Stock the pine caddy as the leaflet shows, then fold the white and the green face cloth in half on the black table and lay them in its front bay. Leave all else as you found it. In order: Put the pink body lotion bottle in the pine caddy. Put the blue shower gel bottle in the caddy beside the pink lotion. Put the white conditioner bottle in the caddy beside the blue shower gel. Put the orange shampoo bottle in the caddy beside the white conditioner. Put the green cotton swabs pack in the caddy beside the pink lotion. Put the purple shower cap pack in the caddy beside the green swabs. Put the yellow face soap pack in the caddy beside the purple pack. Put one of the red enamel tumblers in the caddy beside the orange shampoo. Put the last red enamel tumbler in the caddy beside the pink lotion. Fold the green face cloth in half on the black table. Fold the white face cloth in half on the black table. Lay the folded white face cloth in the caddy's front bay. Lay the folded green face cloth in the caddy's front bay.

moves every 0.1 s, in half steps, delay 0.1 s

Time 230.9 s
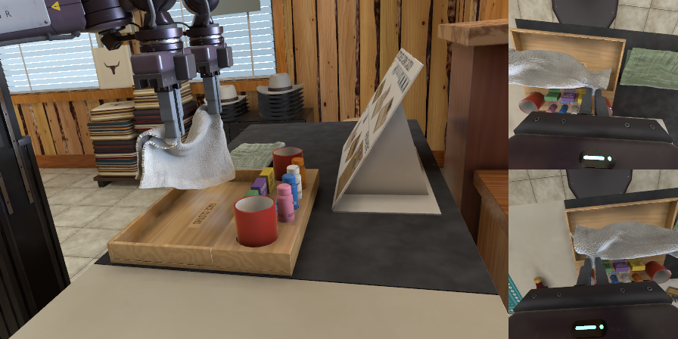C520 R466536407500600500526500597008e376489391 L478536450500600500526500597005e472446520

R461500511 L461500511
R450500512 L448500512
R441500513 L440500515
R437502514 L437500518
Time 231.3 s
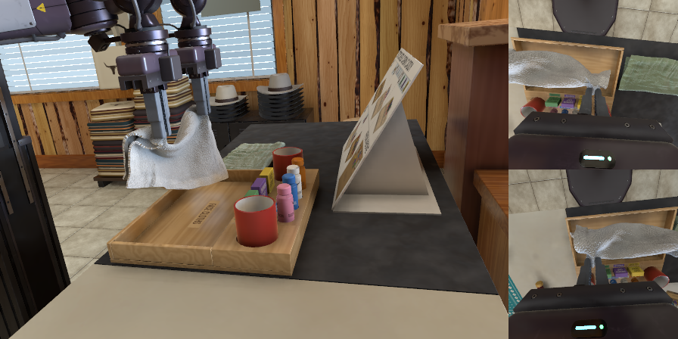C520 R458536409500600500526500597008e370489389 L470537452501600500526500597005e470448522

R436502516 L435500517
R437502518 L436502516
R438502516 L438502516
R443504514 L440504515e493506506
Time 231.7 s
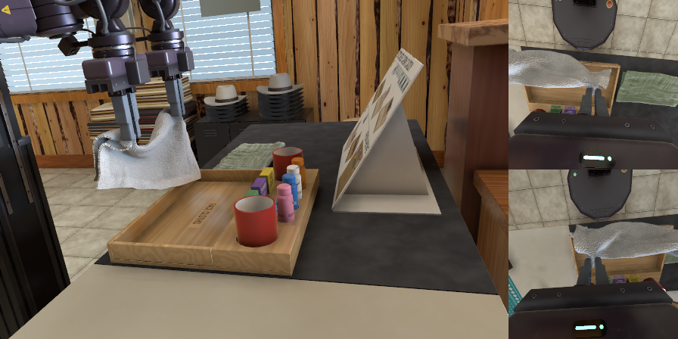C520 R443537413500600500526500597008e356485383 L455537456501600500526500597005e467451526

R454512512 L453512511
R467522508 L467520508
R481528505 L479526505
R490532503500498500500 L490532503
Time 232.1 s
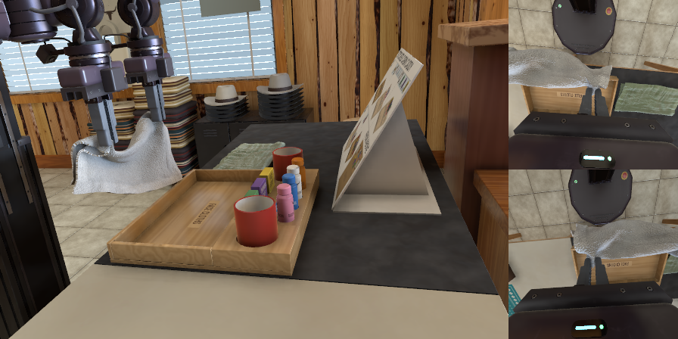C520 R434540415500600500526500597008e351483380 L446540458501600500526500597005e466453527

R497532501 L497534501
R504532500 L504532500
R512530496 L510528495
R517526494 L515526495
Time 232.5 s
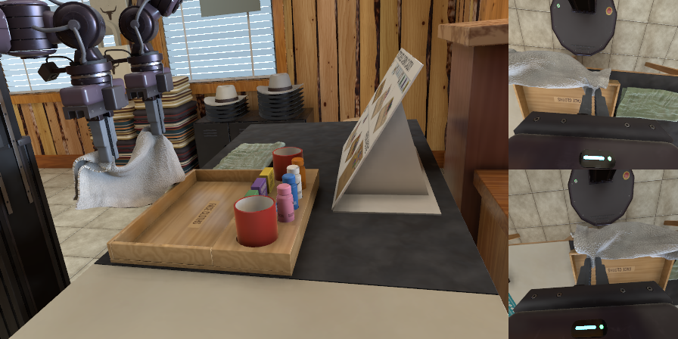C520 R434547415500600500525500597008e351483382 L446547459500600500526500597005e464455527

R520522493 L521524495
R524520494 L524522494
R526520495 L524518492
R524520492 L524518492
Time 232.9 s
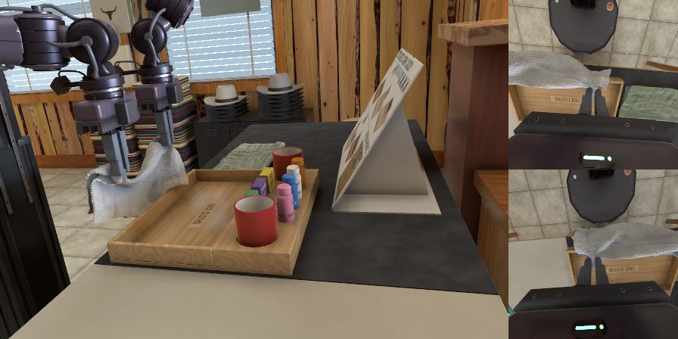C520 R439553414500600500525500597008e354485386 L450553457500600500526500597005e463456526

R524520492 L526520493
R524518492 L524520492
R524520492 L524518492e508498486
R526520495 L526518493
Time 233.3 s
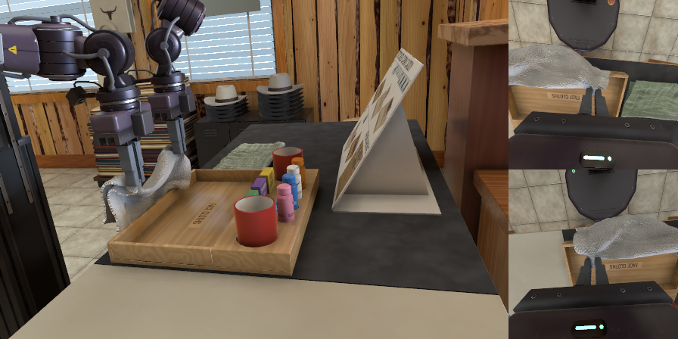C520 R445558412500600500525500597008e359486390 L456558456500600500526500597005e464457524

R524520492 L524520492
R524518492 L522520494
R517514494 L519516495
R512510496 L513510494
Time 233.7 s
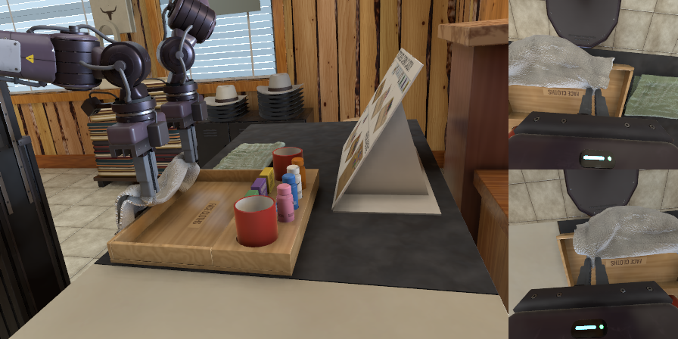C520 R451562411500600500525500597008e364488392 L462562454500600500526500597005e465458521

R505504498 L505504498
R500500500
hold
hold
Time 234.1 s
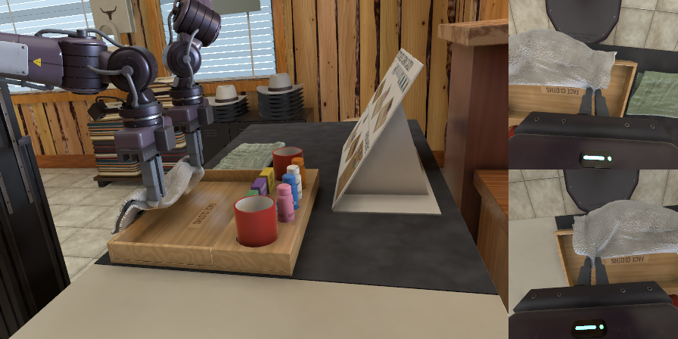C520 R453564410500600500525500597008e366488393 L464564454500600500526500597005e465458520

hold
R508504497 L507504498
R515510495 L515510495
R519512495 L520512493
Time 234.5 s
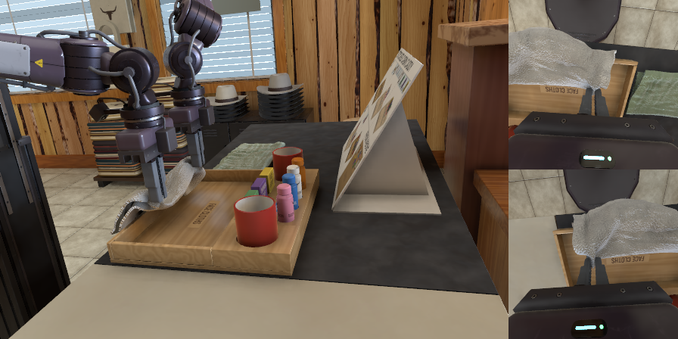C520 R455565410500600500525500597008e368489394 L466565453500600500526500597005e465458519

R522514494 L522514494
R524516492 L522516494
R522516494 L522516494
R522514494 L523514492
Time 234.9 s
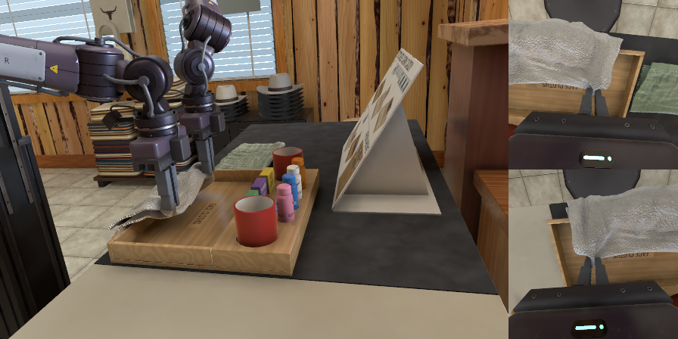C520 R460569408500600500525500597008e374489395 L471569452500600500526500597005e465459515

R522514494 L524514494
R524514492 L524514494
R524514494 L522514494
R524514494 L522514494e504500474
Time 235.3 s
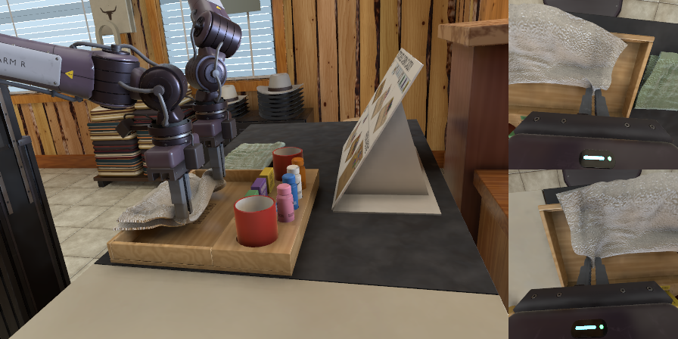C520 R466572407500600500525500597008e380489396 L477572450500600500526500597005e465460511

R522514494 L522514494
R519510495 L522510494
R517508496 L517508494
R515508495 L517508496
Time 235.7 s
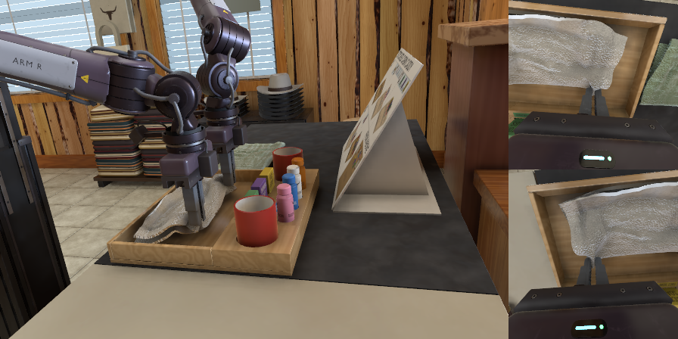C520 R471575406500600500525500597008e386489397 L482575449500600500526500597005e465460507

R517508494 L517508496
R517508494 L517508496
R517508494 L517508496
R517508496 L517508494
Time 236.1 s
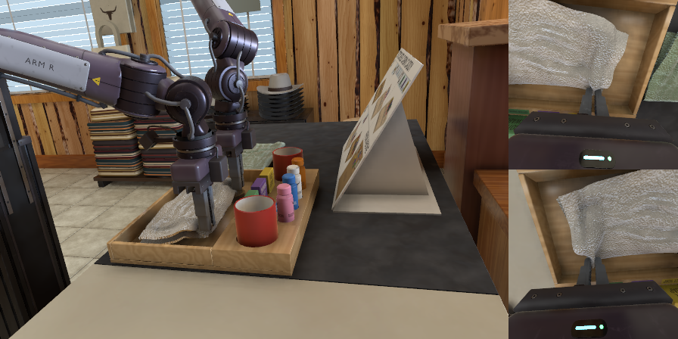C520 R474577405500600500525500597008e389488397 L486577448500600500526500597005e465461504

R517506496 L517506496
R515506495 L512506496
R512506496 L512504498
L505502498
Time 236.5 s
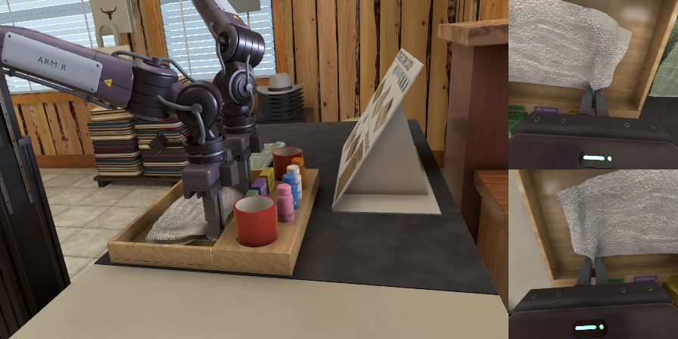C520 R478579404500600500525500597008e395487397 L489579447500600500526500597005e464462500

hold
hold
hold
R498504499 L499502502
R496508499 L497506501
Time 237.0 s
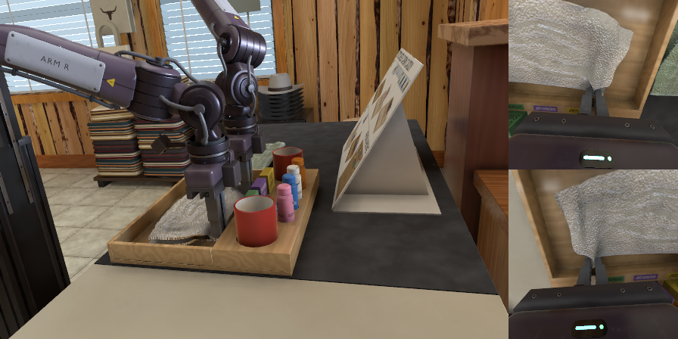C520 R479579404500600500525500597008e396487397 L490579447500600500526500597005e464462498

R496510500 L497508501
R496510500 L497506501
R494510500 L498504499
hold
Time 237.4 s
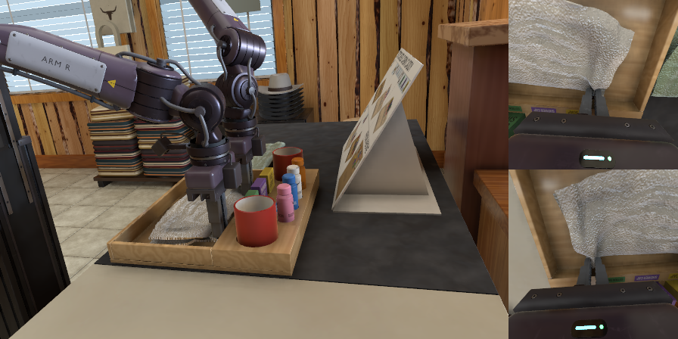C520 R479580403501600500525500597008e397487397 L490580447500600500526500597005e463462497

hold
R494506500499502502503 L497502501500500500505
R494504500499502502508 L497502501500500500510
R493504497500500500500 L499502502
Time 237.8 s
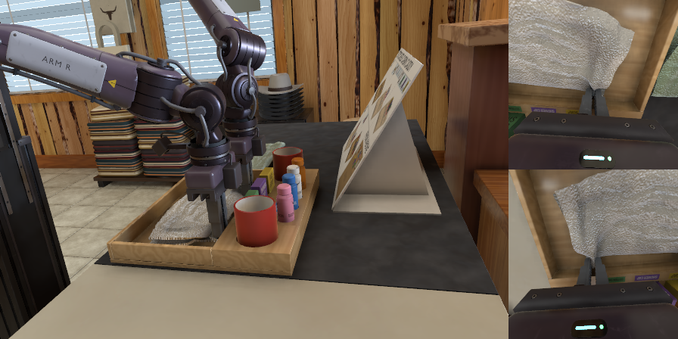C520 R479580403500600500526500597008e397487397 L490580447500600500526500597005e463462497

R493502495500500500506 L498502506500500500513
R495500496 L499500508
R495500496500500500505 L499500508500498500505
R496500494 L501502509
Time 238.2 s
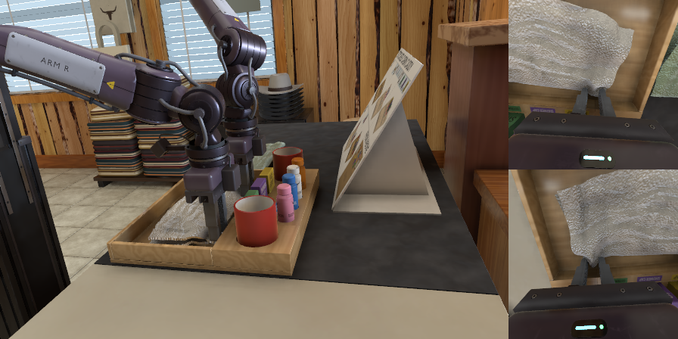C520 R478580403500600500526500597025e396487397 L490580447500600500526500597025e463462498

R496498494500500500505 L501502509500500500505
R497498492 L501500509
R496500494498500499505 L501500509501500498505
R498500495 L501502509
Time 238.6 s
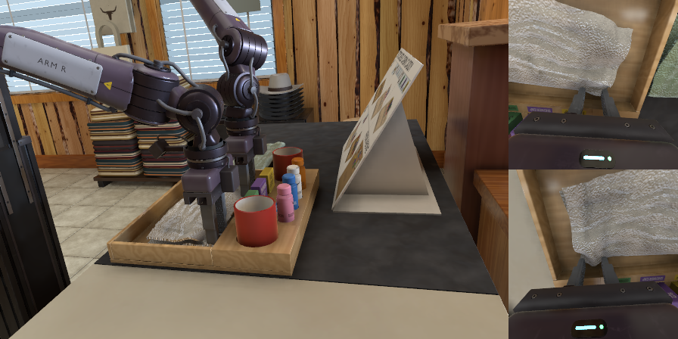C520 R478580401500600500526500597035e396487396 L491580449500600500525500597035e464462500

R498500495500500500505 L499502508500500500506
R498500495 L499500508
R496500494501500498504 L500500506500500500504
R496498494 L499500508
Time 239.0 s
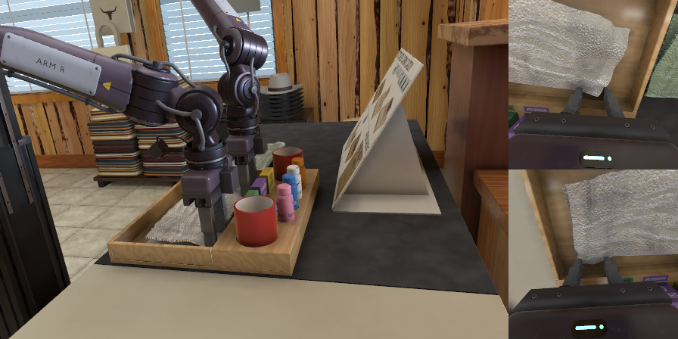C520 R478580400500600500526500597044e395487396 L491581450500600499525501597045e464462501

R496500494500500500500 L499500508
R498500495 L501500509
R498498495
L500500504
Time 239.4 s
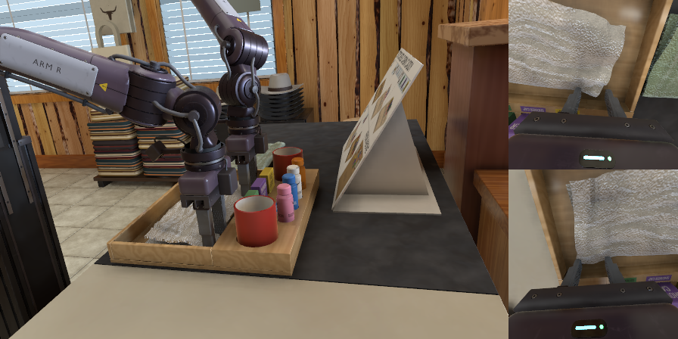C520 R477580399500600500526500597044e395487396 L491581451500600499525501597045e464462502

hold
hold
hold
R497490501 L497490501
R497482501 L497480501
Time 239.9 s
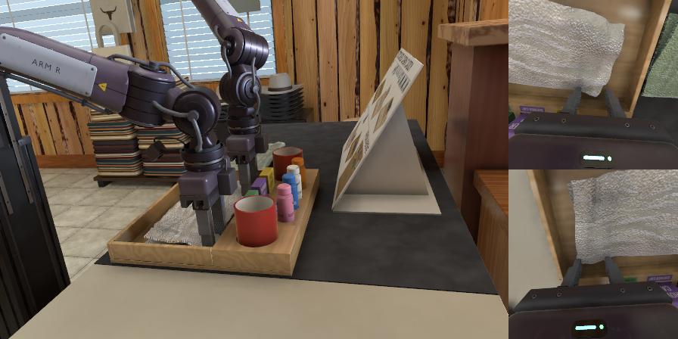C520 R477580399500600500526500597044e395487396 L491581451500600499525501597045e464462502

R496476500 L497474501
R491472501 L492472503e513484510
R481472503 L483472504
R472474506 L474472507
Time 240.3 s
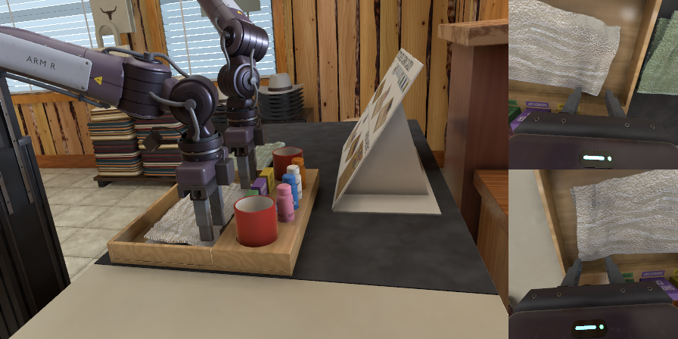C520 R476575399500600500526500597044e390488395 L490575452500600500525500597045e466458507

R460472508 L462470509
R453468511 L453468511
R450468512 L449466514
R452470513500500500503 L449468514
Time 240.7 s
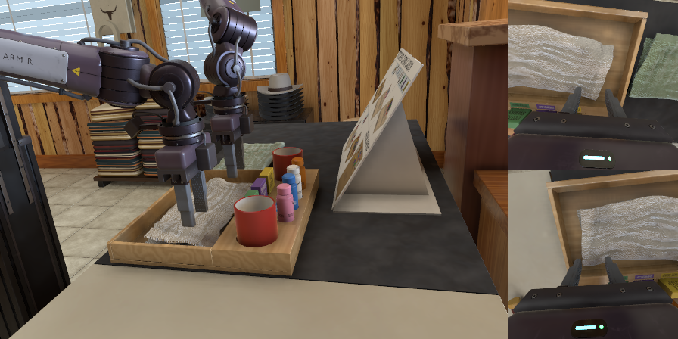C520 R469569401500600500526500597044e381489395 L483569454500600499525500597045e467457514

R459472512 L455472510
R465478508 L463478507
R474484505 L474484507
R483490504 L483488504
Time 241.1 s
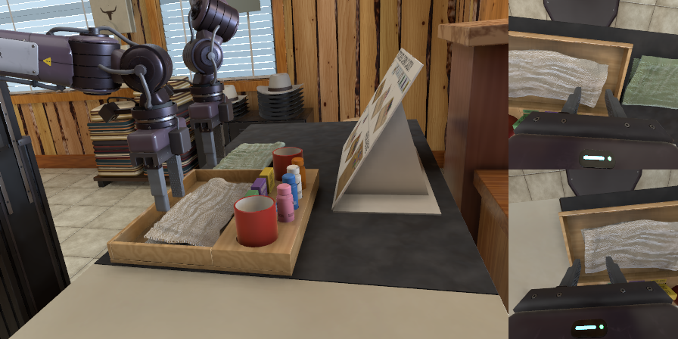C520 R460563403501600500526500597047e371489394 L474563456500600499525500597045e466456521

R491496501
hold
hold
hold
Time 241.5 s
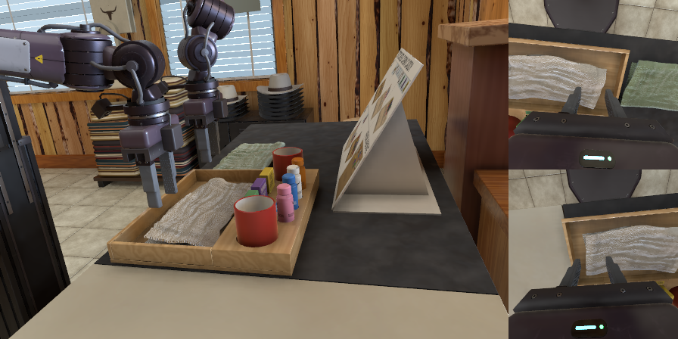C520 R458562404500600500526500597047e369489394 L472562457500600499525501597045e465456522

L501504496
R497498501 L507512492
L513522488
L519528484e506508464
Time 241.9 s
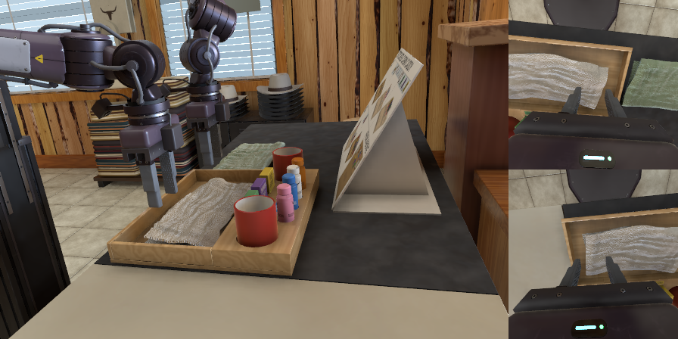C520 R457562404500600500526500597047e369489394 L474565455500600500525500597045e465457520

L523532481
L524534482
L516532487
L510526491
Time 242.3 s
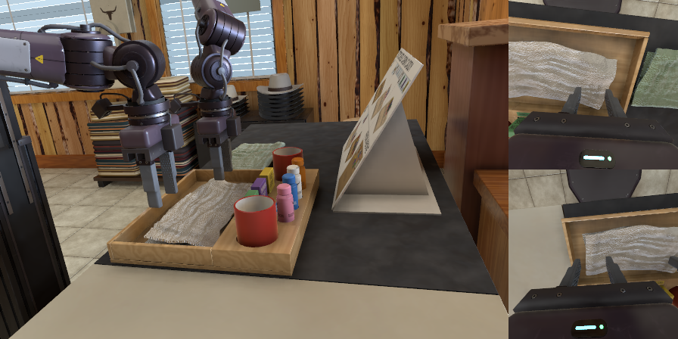C520 R458562404500600500526500597047e369489394 L479572452500600500525500597045e465459512

L506522496
L503522499
L500522500
L498520499
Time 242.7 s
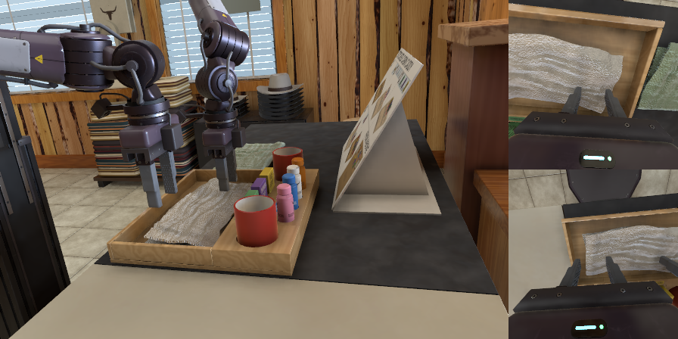C520 R457562404500600500526500597047e369489394 L480577451500600500525500597045e464461509

L498518499
L497514501
L497506501
hold
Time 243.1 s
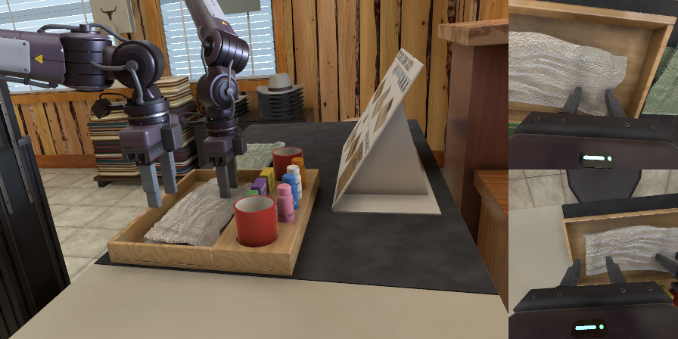C520 R457562404500600500526500597047e369489394 L480580451500600499525501597045e463463507

hold
L497504501502500501496
L496504499502500501490
L496504499
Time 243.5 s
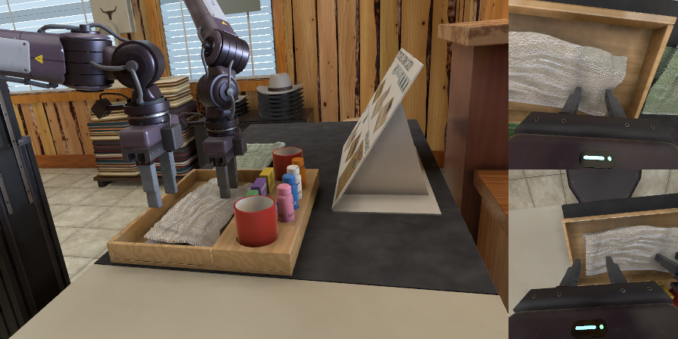C520 R457562404500600500526500597047e369489394 L480580451500600500525500597045e463463506

L497504497500500500490
L496504499501500498495
L496504499500500500490
L496504499500500500500
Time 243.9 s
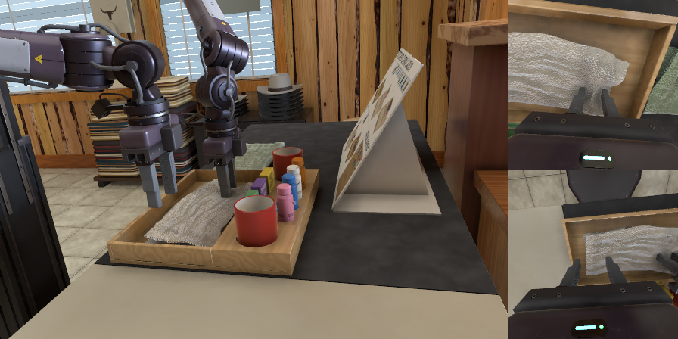C520 R457562404500600500526500597047e369489394 L480580450500600500525500597025e463463505

L496504499500500500496
L495504496
L495504496500500500493
L495504496
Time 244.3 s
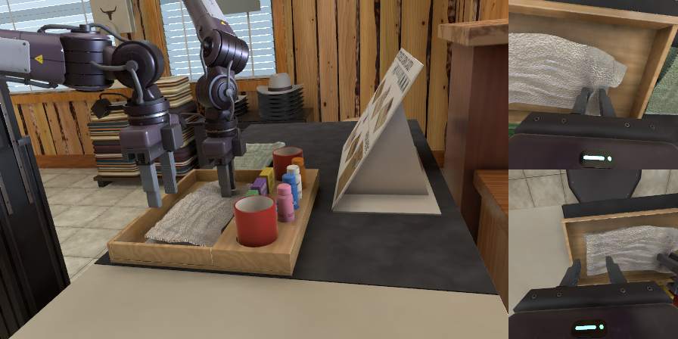C520 R457562404500600500526500597047e369489394 L480580449500600500525500597016e463463505

L495504496500500500495
hold
L495504496500500500493
L494504493500500500493
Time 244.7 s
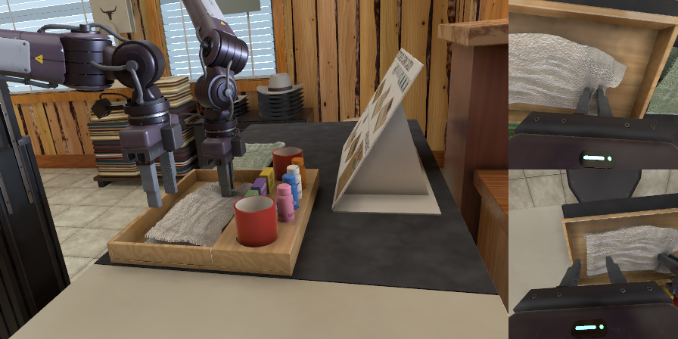C520 R457562404500600500526500597047e369489394 L480580448500600500525500597009e463464504

L494506493500500500495
L494506493500500500495
hold
L495506496
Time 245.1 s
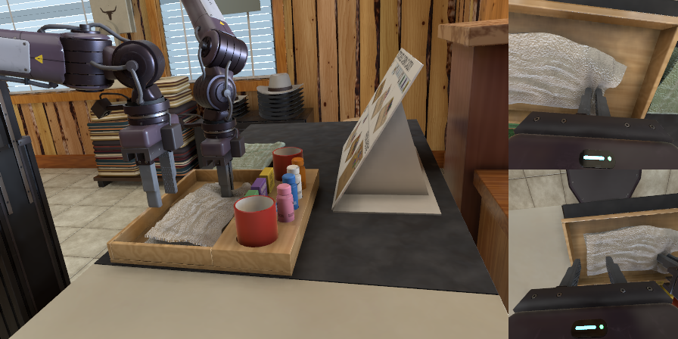C520 R457562404500600500526500597047e369489394 L479580448501600501525499597008e462464503

hold
hold
L495496496
L494488493
L496480494e509488504
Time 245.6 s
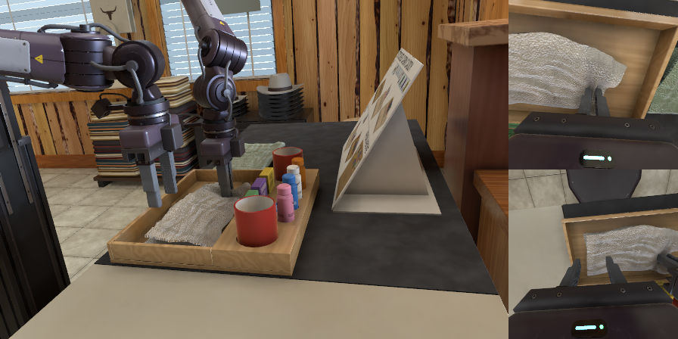C520 R457562404500600500526500597047e369489394 L479580447500600501525499597006e463464504

L497472497
L496470499
L497470497
L497472497
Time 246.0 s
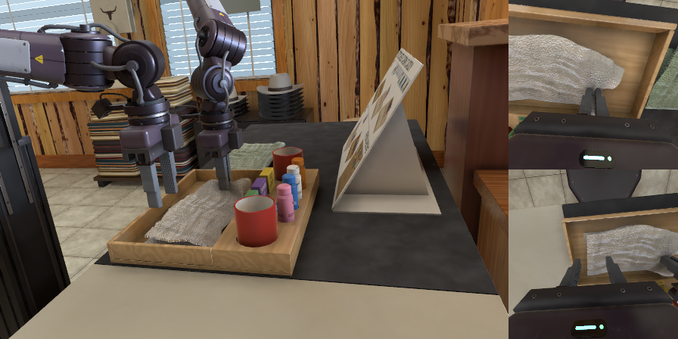C520 R458562404500600500526500597047e369489394 L479575446500600500525500597006e465461505

L497474497
L497476497
L499482497
L498490499
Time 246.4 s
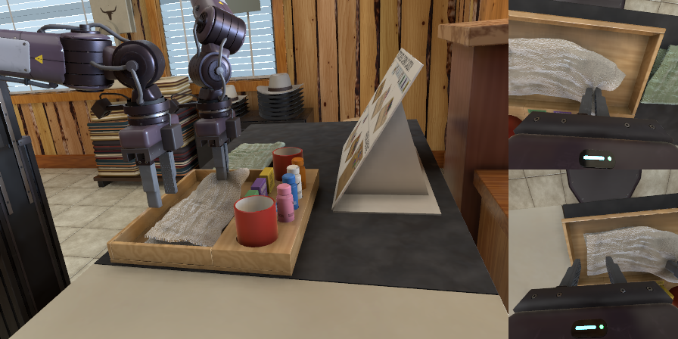C520 R457562404500600500526500597047e369489394 L478569445500600500525500597006e466459507

hold
hold
hold
hold
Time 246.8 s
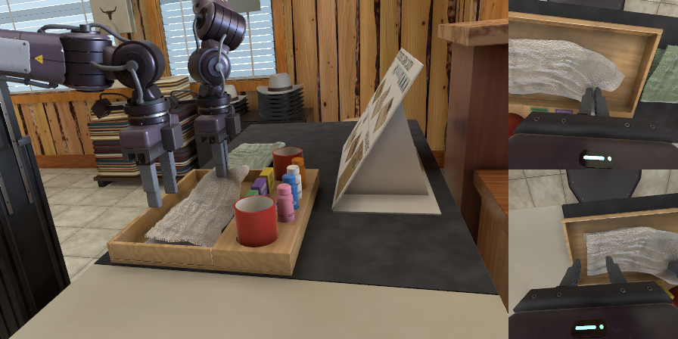C520 R458562404500600500526500597047e369489394 L478568445500600500525500597006e466459507

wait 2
L496490494
L493482491
L491476486
L491476486
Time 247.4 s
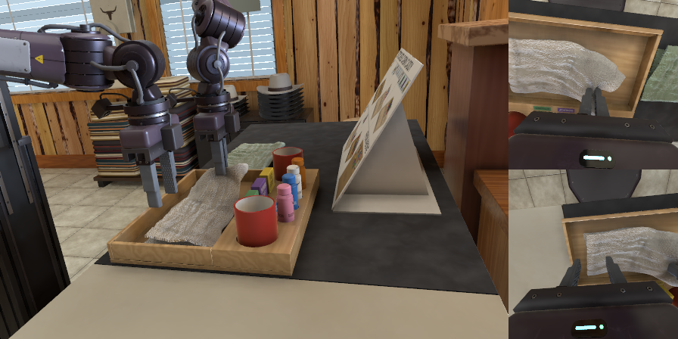C520 R458562404500600500526500597047e369489394 L478566444500600500525500597006e467459507

L489474485
L489474485
L492478488
L493482491e507490492
